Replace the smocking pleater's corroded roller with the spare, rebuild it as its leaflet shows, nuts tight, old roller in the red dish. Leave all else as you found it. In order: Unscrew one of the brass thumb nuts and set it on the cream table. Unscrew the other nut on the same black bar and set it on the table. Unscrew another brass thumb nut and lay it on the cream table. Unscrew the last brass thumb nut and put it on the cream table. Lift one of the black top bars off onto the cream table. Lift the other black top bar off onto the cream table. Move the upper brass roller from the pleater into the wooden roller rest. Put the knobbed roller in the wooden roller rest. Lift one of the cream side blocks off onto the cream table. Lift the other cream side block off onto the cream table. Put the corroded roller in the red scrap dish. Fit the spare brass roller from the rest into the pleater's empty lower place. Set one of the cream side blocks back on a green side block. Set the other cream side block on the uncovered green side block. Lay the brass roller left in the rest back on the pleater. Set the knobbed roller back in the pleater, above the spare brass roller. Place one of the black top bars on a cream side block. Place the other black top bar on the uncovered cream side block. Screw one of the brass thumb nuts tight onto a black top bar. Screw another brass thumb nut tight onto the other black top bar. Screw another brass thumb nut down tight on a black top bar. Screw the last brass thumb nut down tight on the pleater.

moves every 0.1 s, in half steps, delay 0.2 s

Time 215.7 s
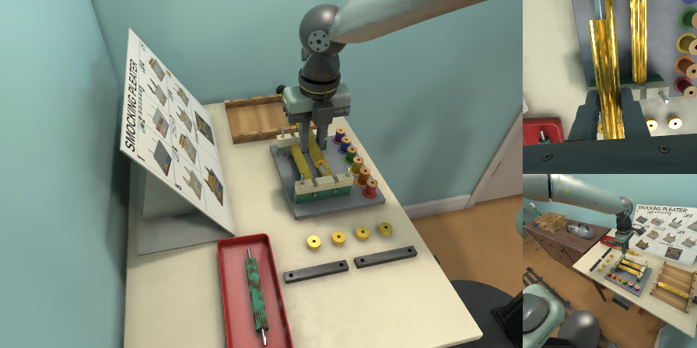C545 R523621385500600500598500521021e602527358

hold
R499502510
R497508523
R493518535
R492526537
R495532526
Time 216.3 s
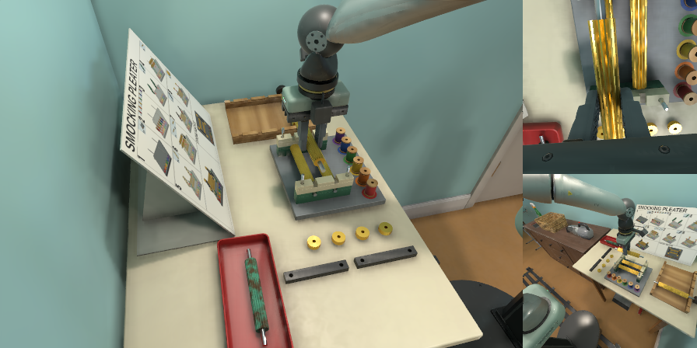C545 R522623389500600500598500521021e600528360

R498532513
R499530503
R499526503
R501522502
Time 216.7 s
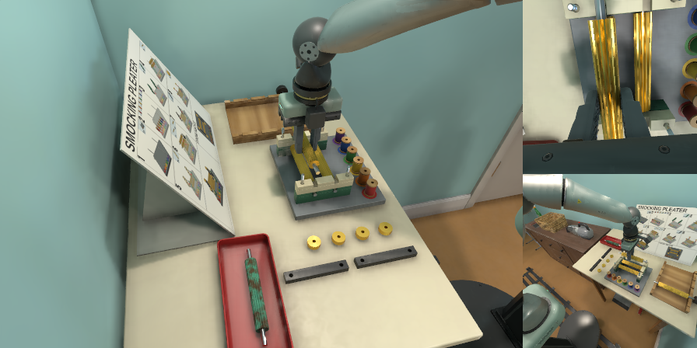C545 R521632393500600500598500522021e596532362

R500522500
R500520500
R500520500
R502518499
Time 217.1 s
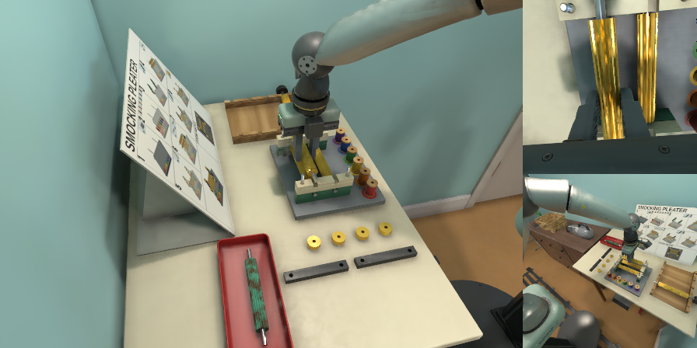C545 R521637393500600500598500522021e594534362

R500516500
R500508500
hold
hold
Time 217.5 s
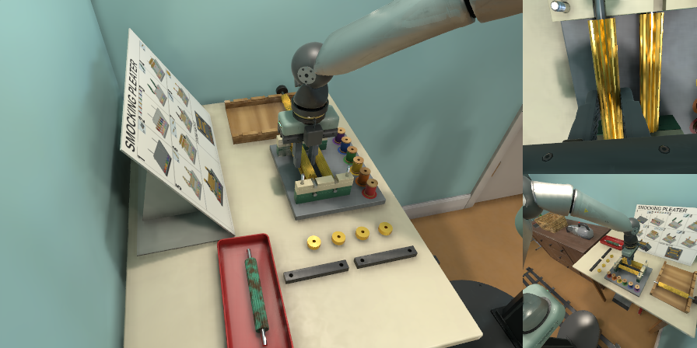C545 R521640393500600500598500521021e593535363

R500502500500498500514
hold
R500502500500500500500
hold
R502490499
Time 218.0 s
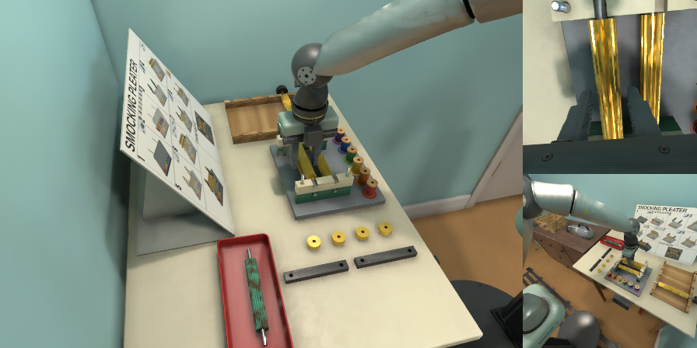C545 R521640393500600500598500522035e593535363

R502472499
R500454500
R500444500
R499440514
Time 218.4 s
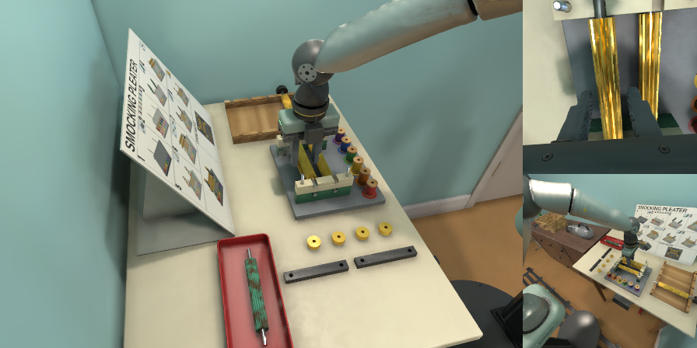C545 R521636393500600500598500522035e595533362

R497442539
R495460570
R494482599
R494500615500502500500e481532565
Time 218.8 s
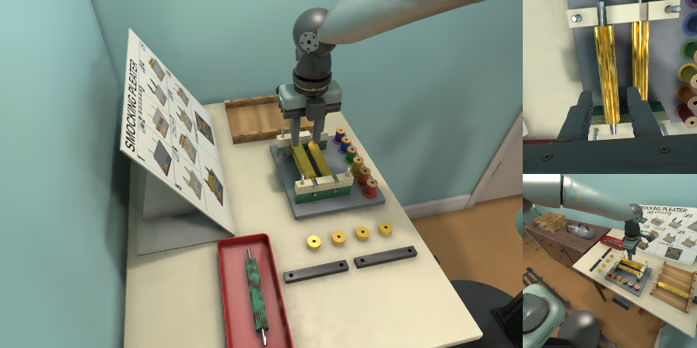C545 R521624399500600500598500522035e597531365

R494506620
R494510620
R494518615
R496524610
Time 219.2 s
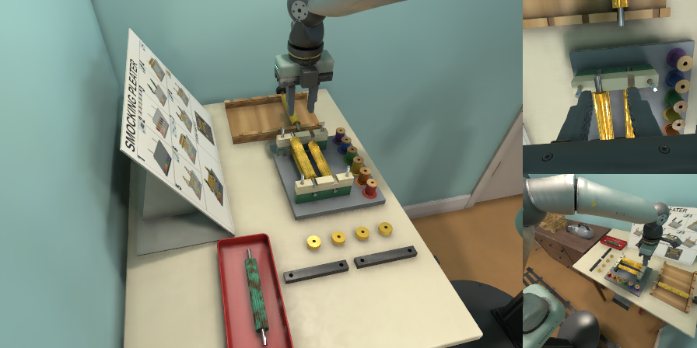C545 R519623427500600500598500521035e592540380

R494528599500502500500
R494526580
R498518555
R499508529
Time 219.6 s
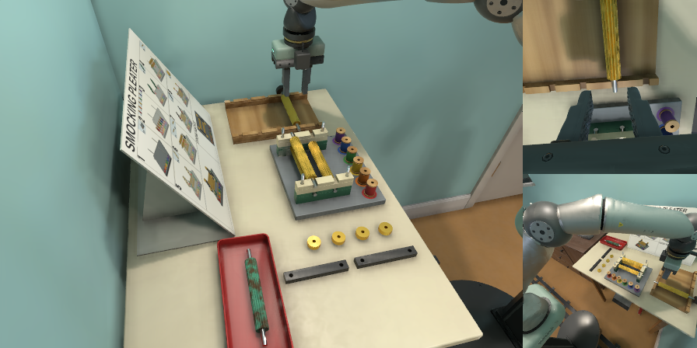C545 R518629449501600500598500520035e588554394

R499504510
R499502503
hold
hold
